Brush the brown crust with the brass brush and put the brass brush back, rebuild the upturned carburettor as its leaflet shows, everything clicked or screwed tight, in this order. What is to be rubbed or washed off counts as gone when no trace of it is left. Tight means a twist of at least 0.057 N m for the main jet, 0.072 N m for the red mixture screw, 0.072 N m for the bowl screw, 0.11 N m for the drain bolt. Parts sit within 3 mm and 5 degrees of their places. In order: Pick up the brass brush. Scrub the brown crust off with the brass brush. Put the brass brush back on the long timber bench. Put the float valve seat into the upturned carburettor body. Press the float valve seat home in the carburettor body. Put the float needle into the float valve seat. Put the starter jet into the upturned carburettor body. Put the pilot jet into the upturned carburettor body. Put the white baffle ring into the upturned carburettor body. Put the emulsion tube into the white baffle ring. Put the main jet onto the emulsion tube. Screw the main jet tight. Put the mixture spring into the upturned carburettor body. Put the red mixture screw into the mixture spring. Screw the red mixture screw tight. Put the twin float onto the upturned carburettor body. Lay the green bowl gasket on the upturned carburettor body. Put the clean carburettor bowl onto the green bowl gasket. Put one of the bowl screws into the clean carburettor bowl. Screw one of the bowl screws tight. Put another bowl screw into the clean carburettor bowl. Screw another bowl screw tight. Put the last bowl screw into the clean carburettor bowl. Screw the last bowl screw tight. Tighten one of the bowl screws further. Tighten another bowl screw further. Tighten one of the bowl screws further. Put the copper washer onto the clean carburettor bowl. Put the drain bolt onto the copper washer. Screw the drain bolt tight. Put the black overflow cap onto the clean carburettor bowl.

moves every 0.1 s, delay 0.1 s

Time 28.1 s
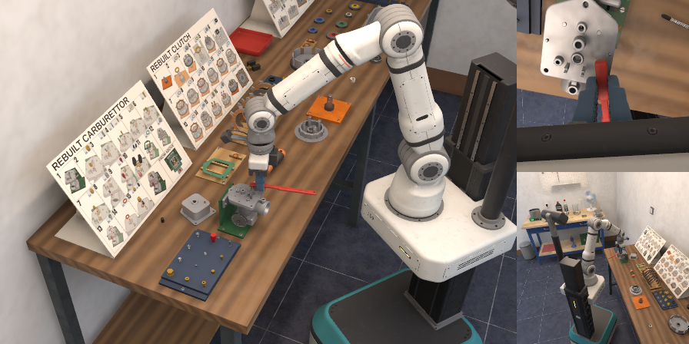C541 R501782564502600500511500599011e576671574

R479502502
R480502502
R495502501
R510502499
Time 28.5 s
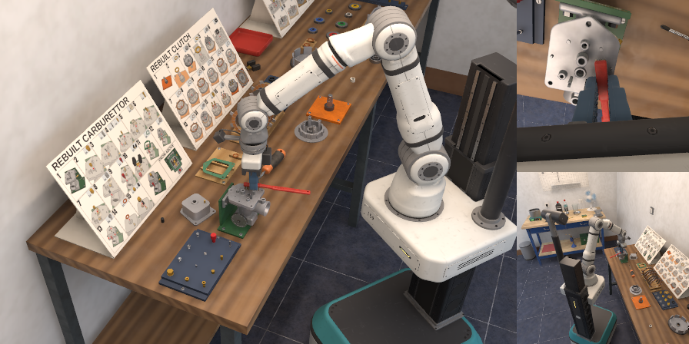C541 R495782565502600500511500599011e571673573

R519501498
R518499498
R511494499
R503488502
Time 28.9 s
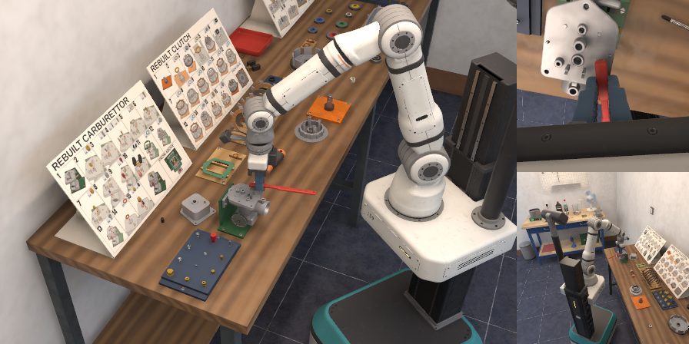C541 R500782564502600500511500599011e576672574

R497486506
R495487511
R496492518
R498496524500500501500
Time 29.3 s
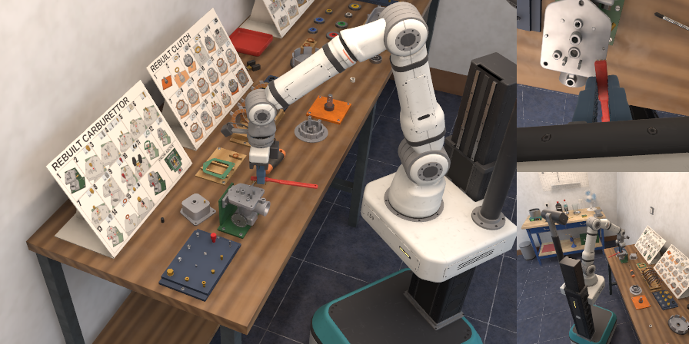C541 R500778566502600499511500599011e578671574

R498498520
R499499513
R499500506501500500500
hold
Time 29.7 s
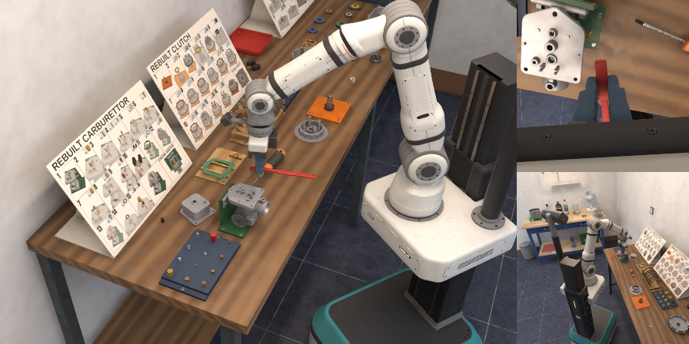C541 R499776574501600499511501599011e579670577

hold
hold
hold
R507504505500488500500
R515511510500476500500
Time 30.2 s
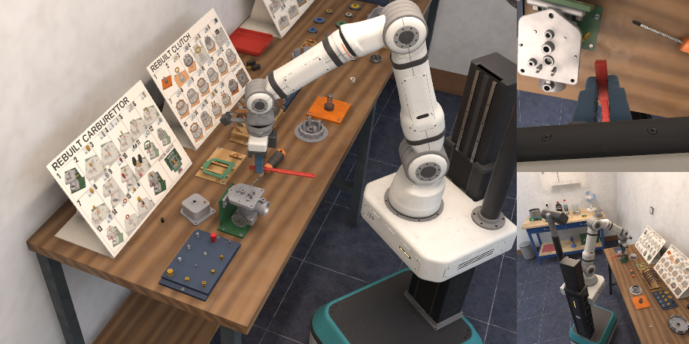C541 R499776575501600500511500599011e579671577

R523524516500472501500
R527536519500474501500
R528543520501475500500
R527545518501477500500
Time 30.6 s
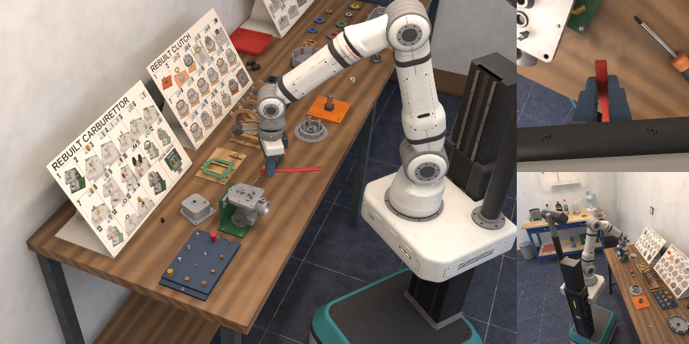C541 R508786581500600500475501597011e581670578

R523543515500478500500
R517538512500479500500
R510529507501483500500
R504520503501489500500
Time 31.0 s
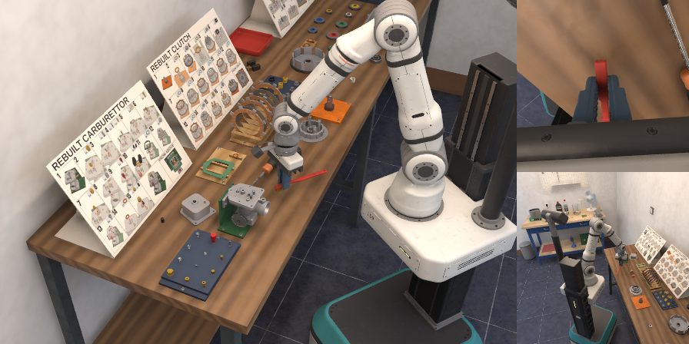C541 R517804587500600500445501584011e574672581

R501512501500494500500
R500507501
R500503500500500500500
hold
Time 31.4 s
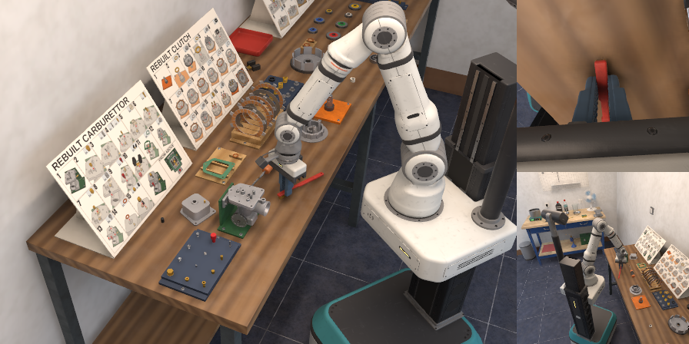C541 R518810588501600500436500577011e569674582

hold
R500501500499501501511
hold
hold
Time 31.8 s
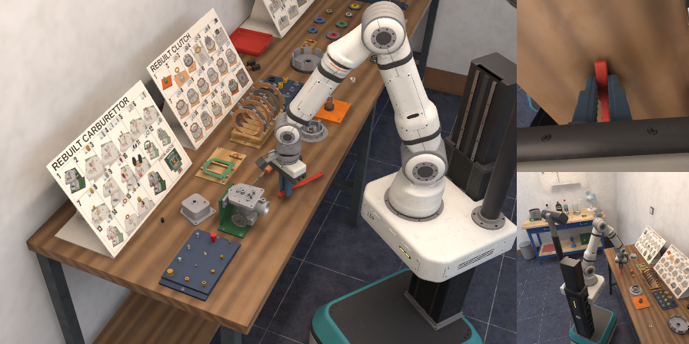C541 R518810588501600501437500577011e569674582

hold
hold
hold
R500491500
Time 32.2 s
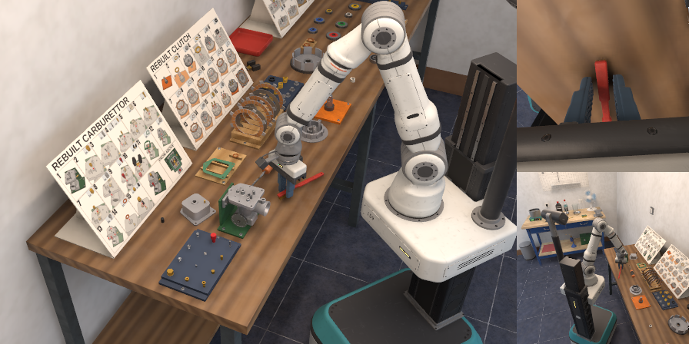C541 R518811588500600500437500578022e569674582

R500482499500500500497
R500476497500502501500
R499474494499505501500
R495468485498509502500
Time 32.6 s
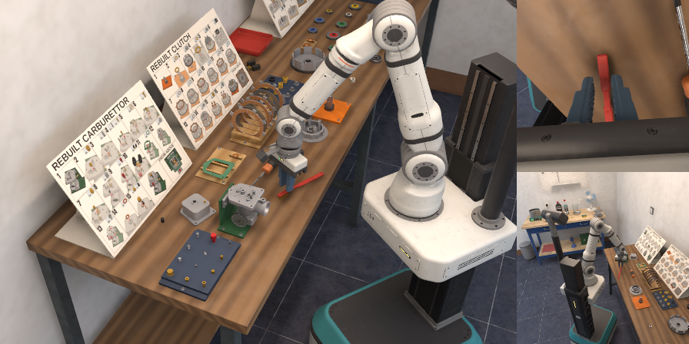C541 R518803587499600500439500579019e575672581

R492463474498511503500
R489465463498511504500
R486472456497511504500
R482479453497510503500
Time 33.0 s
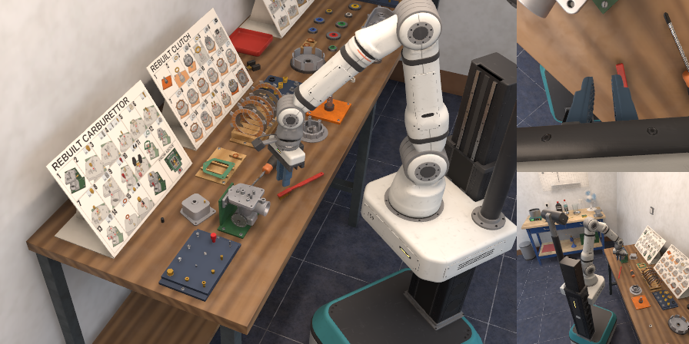C541 R515789575494600498451499587019e587669578

R480484452498510503500
R477488452498509503500
R475491452498509503500
R472494453498509503500
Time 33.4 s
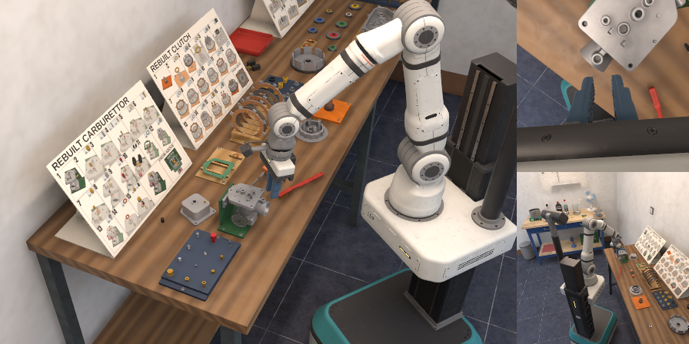C541 R506782555490599497464499593019e587669573

R469497454498508503500
R466499456498508503500
R464501458499509503500
R462502460499509503500
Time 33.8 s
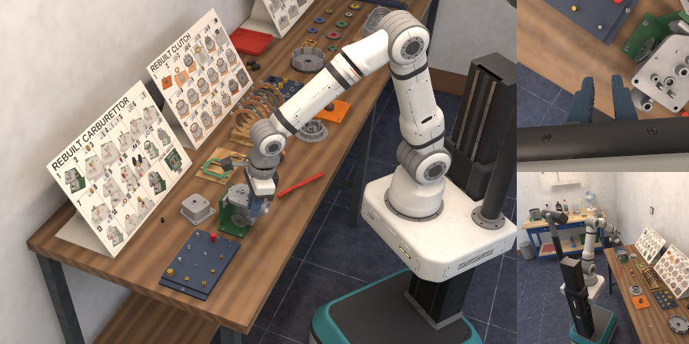C541 R493781536485599497476500597019e577672567

R461503462499508503500
R458505464499509504500
R457507466499509504500
R456509469499510504500
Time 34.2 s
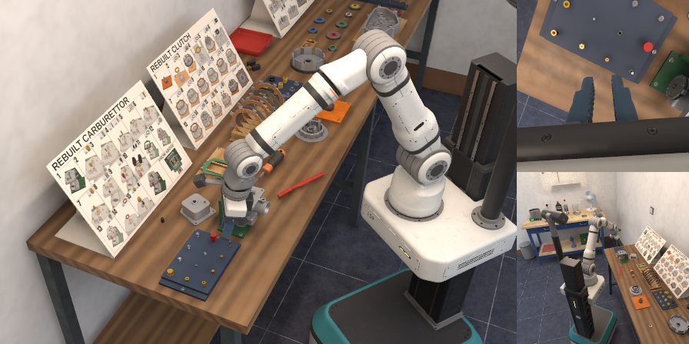C541 R476782520481598499490499599019e564679557

R455510473499511505500
R457512477500512505500
R463515481500512505500
R475519488500511505500
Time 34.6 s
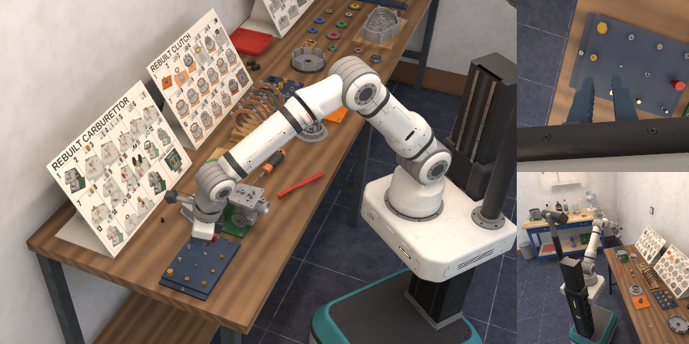C541 R459787509475597502506499600019e550690548

R486523495500509504500
R495529499
R498533500
R500528500
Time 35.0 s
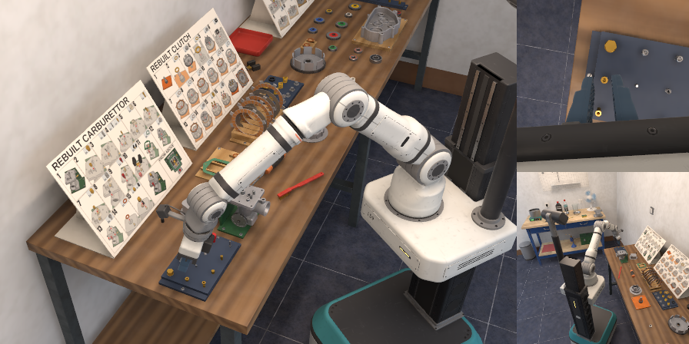C541 R453798507472596505517500599019e543697543

R500518500
R501508500
hold
R500500500
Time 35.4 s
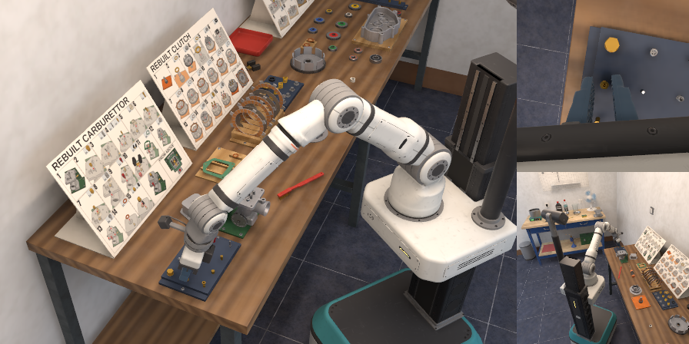C541 R453804507471596505516500599019e541701542

hold
hold
R500504501
R500507501500501500500
R500509501
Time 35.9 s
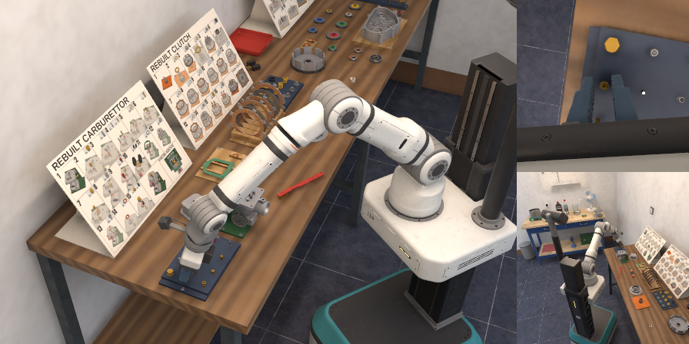C541 R453805507471596505516500599019e541701542

R500508500
R500505500
hold
hold
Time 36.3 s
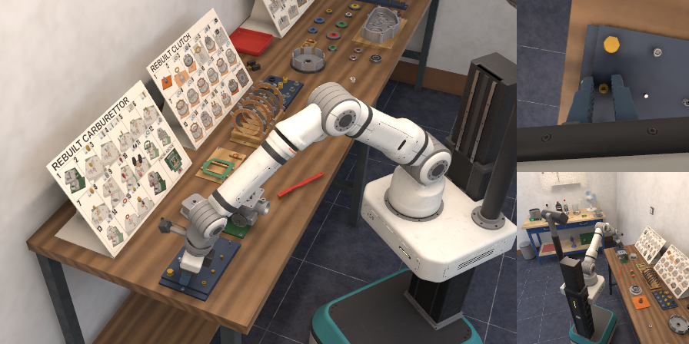C541 R453808507471596505517500599019e539702541

R500499501500500500494
hold
R500500500
R500500500500500500495
hold
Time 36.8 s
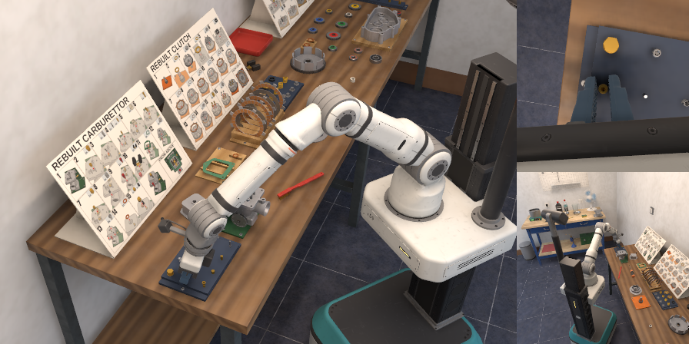C541 R453808507472596505517500599010e539702541

R500500500500500500497
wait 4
R501494500
R501488501
R505481507500502500500
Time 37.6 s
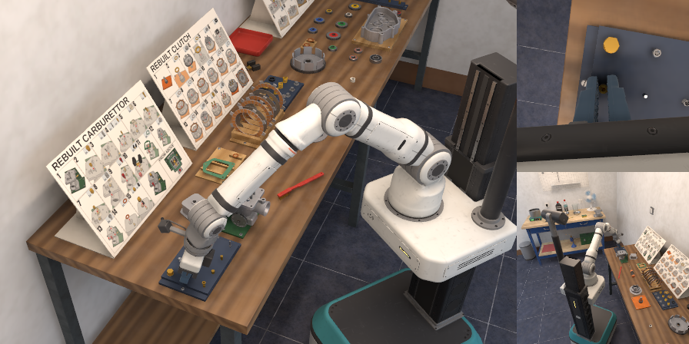C541 R453808507472596505517499599009e540702541

R511477515500504500500
R519472525500505500500
R525470534500506500500
R528471540500505500500
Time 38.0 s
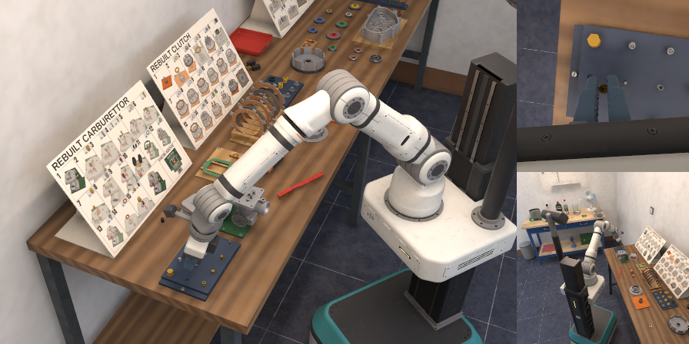C541 R457798513472596507522500598009e545694546

R530473541500505500500
R531475542500505500500
R531476542500504499500
R531478543500504499500
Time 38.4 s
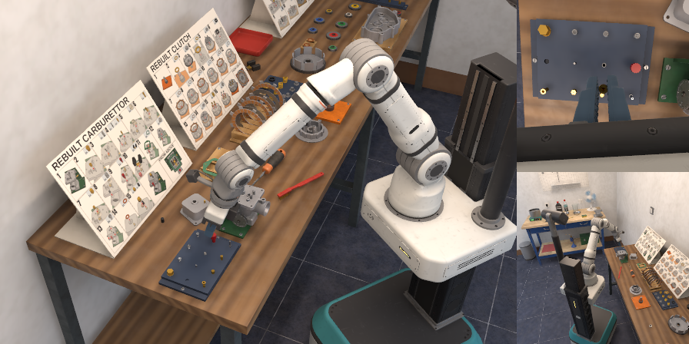C541 R470787530472596508529500596009e559681556

R531480543501505500500
R532482543501505500500
R530486542501505499500
R525494535500506499500
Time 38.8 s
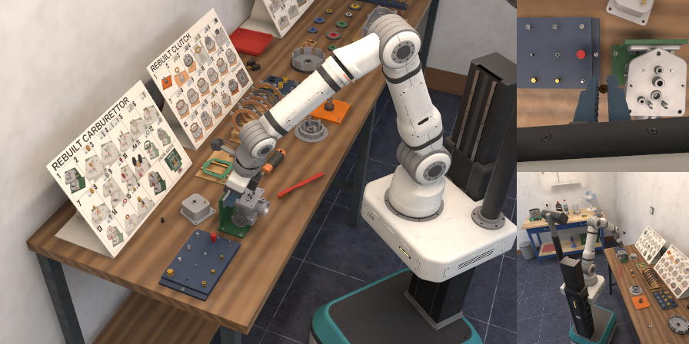C541 R483778548472595510535500594009e574673566

R519502526500506499500
R511509514501504500500
R503512506501502500500
R500510501
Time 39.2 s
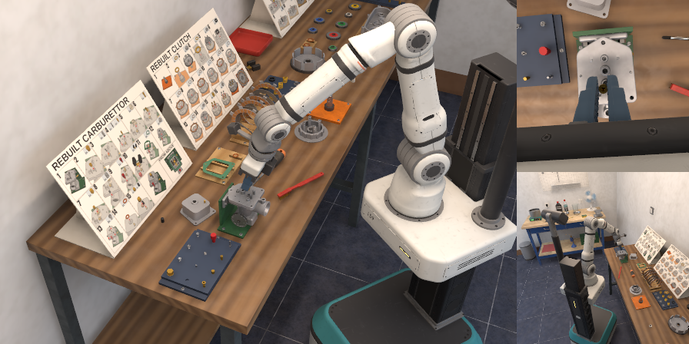C541 R491778559473596512542500591009e582670571

hold
hold
hold
hold
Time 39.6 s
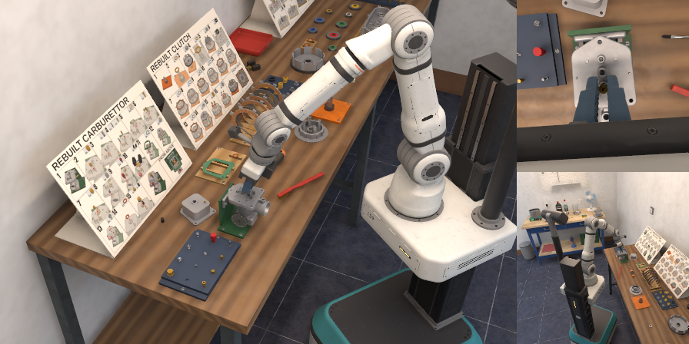C541 R491781559474596513542500591009e580670570

hold
R500500500
R500502500
R500504500
R500505500
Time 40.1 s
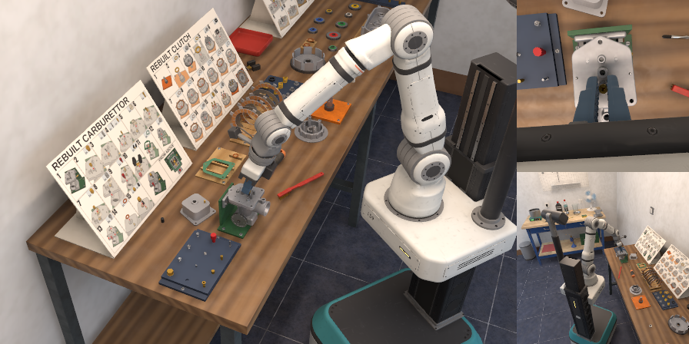C541 R491781559474596513542500591009e580670570

R500505500
hold
R501501500
hold
hold
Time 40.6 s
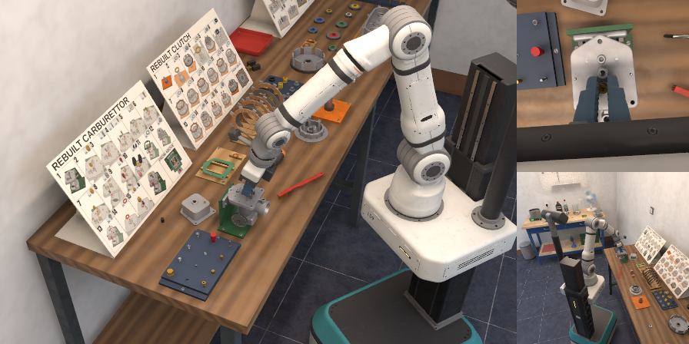C541 R491783559474596513542500591009e579671570

hold
R500500500500500500505
hold
hold
hold
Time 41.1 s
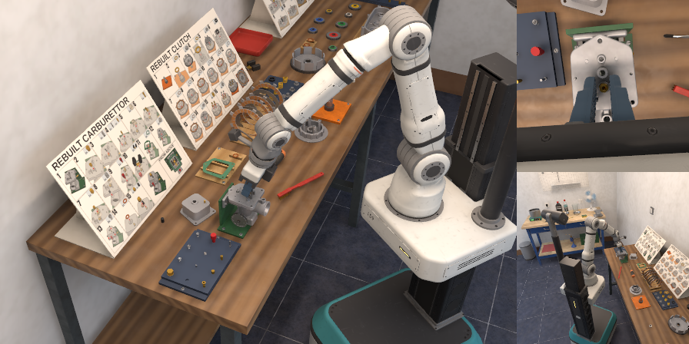C541 R491783559474596513542500591014e579671570

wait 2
R500495500
R500492500499500499500
R502493502497500495500
R503498503495500491500
R503501503495500488500
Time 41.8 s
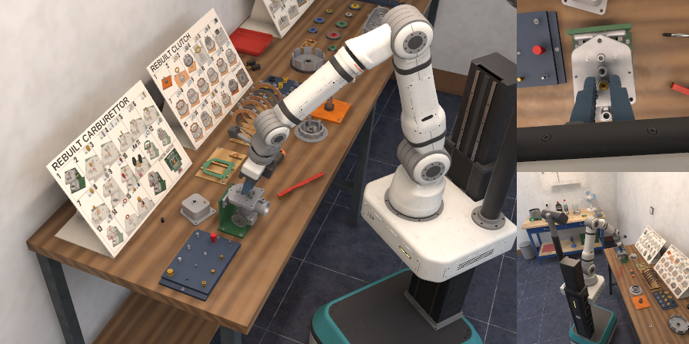C541 R491780560476597511542500591014e580671571

R503501503494500487500
R504501503494500487500
R504501504494500489500
R503501502497500493500
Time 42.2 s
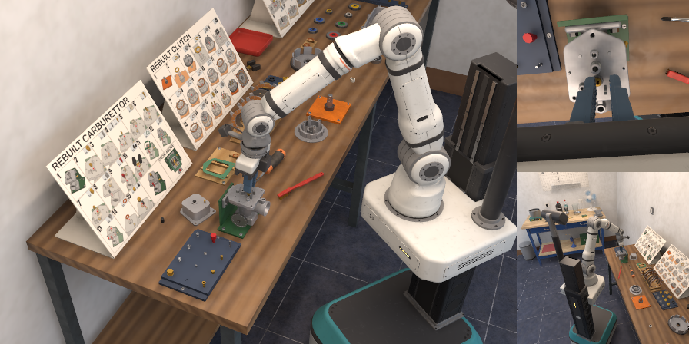C541 R493781561494600503542500591014e574672572

R503502501499500497500
R503505500
R501507500
R500507500
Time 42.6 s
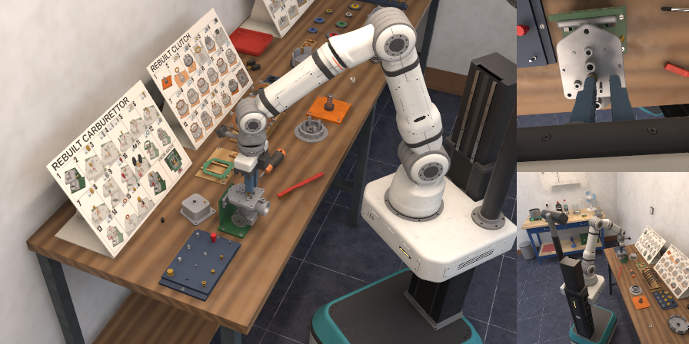C541 R494782561500600500542500591014e572673572

R500507500
R500507500
R500510500
R500512500
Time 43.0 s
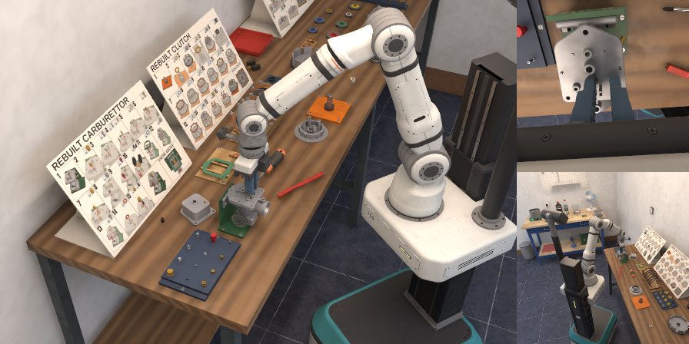C541 R494783561500600499542501591014e571673572

R500514500
hold
R500514500
hold
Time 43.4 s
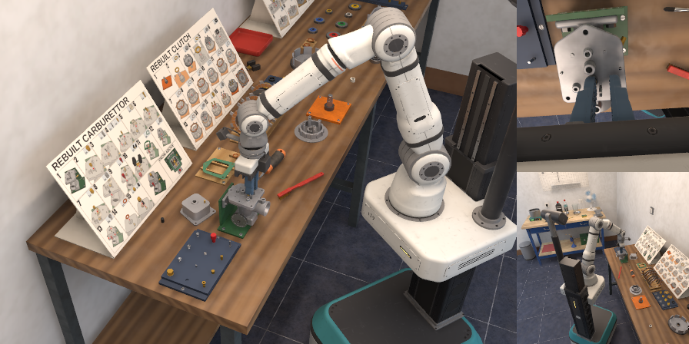C541 R494784561499600499542502591014e571673572

hold
R500508500
R500502500
R500494500
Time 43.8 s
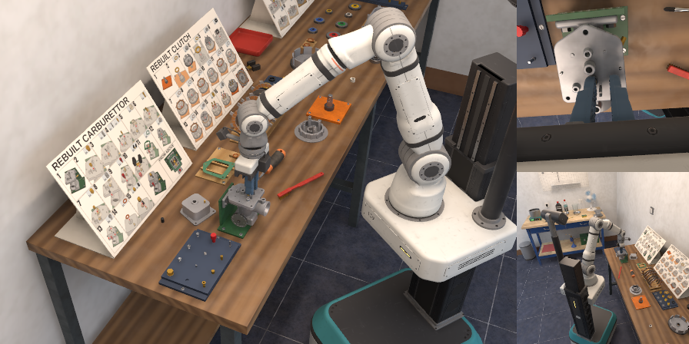C541 R494784561499600499542501591014e571673572

R499486499501500500500
R493484492502500503500
R485490483503500505500
R475501472503500506500
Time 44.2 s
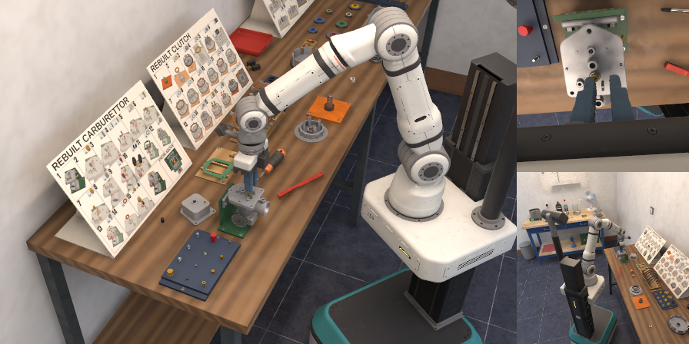C541 R493779560499600500542500591014e573673572

R469510464503500507500
R467516460503500506500
R467519460502500505500
R467521461502500505500
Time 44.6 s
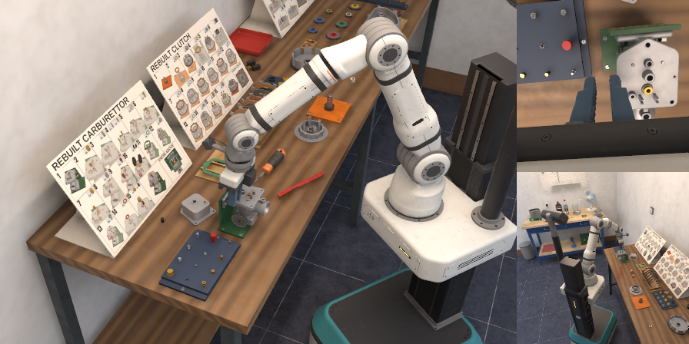C541 R481782546490599505542499591014e564677565

R468523461502500506500
R469525461502500506500
R470526463502500506500
R474526469502500506500
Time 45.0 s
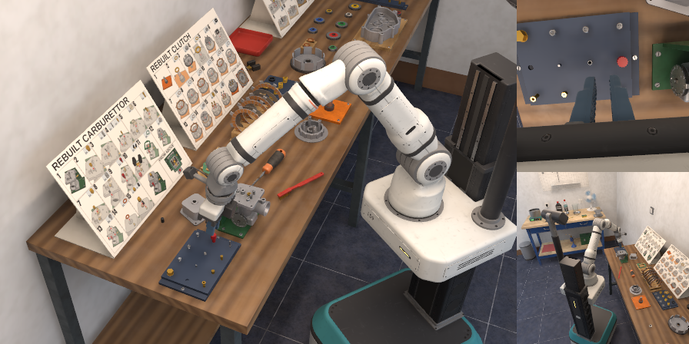C541 R468792530483598509542499591014e552686555

R479525475502499506500
R486520485501499505500
R493514492501500504500
R498507497
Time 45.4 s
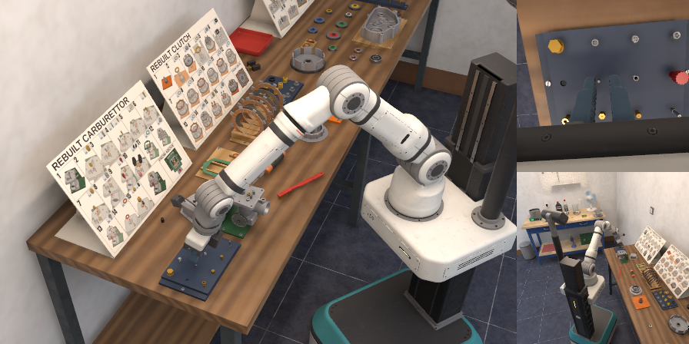C541 R459802519476596512541499591014e544695547

hold
hold
hold
hold
R499504501
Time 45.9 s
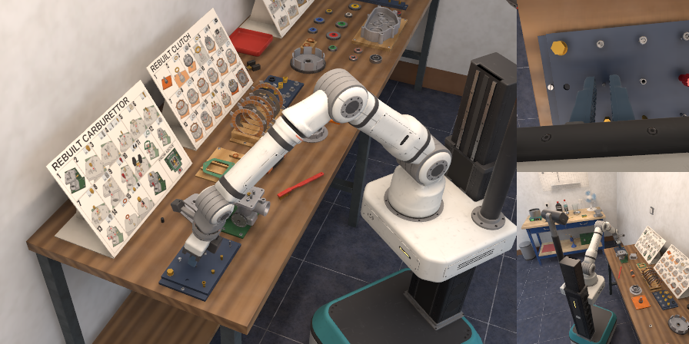C541 R458804518474596512542500591014e543696546

R499508501
R500511501
R501509500
R500505500
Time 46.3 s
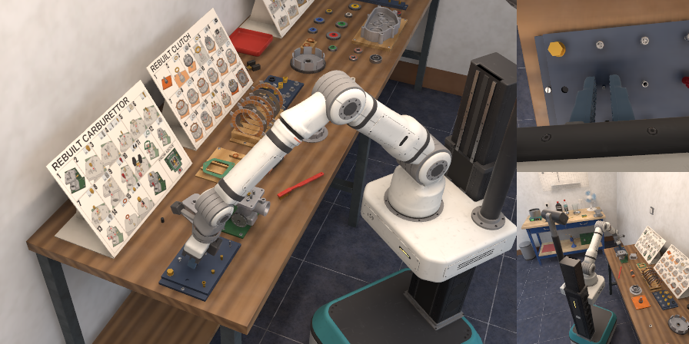C541 R458807518474596512542500591014e542698545

hold
hold
R500499500500500500497
hold
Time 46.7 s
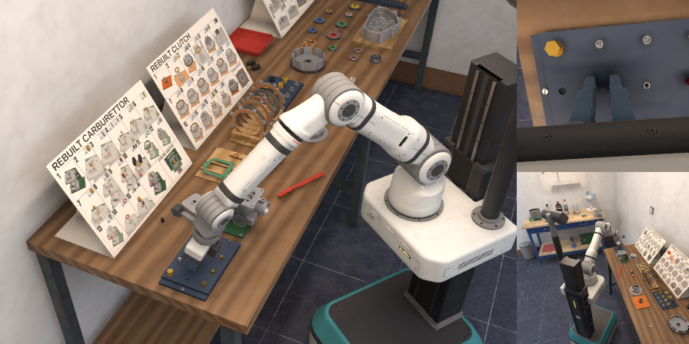C541 R458808518474596512542500591014e542698545

R500500500500500500497
R500500500500500501497
hold
R501499500500500500497
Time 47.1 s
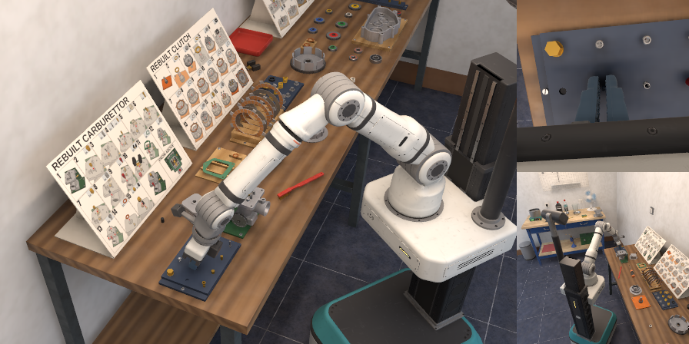C541 R458808518473596512542500591007e542698545

hold
R500500500
hold
hold
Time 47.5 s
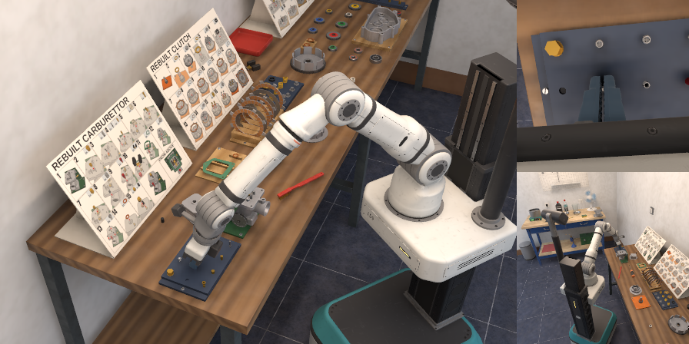C541 R458808518473596512542500591003e542698545

R500494500
R501488501
R505480506
R510476512
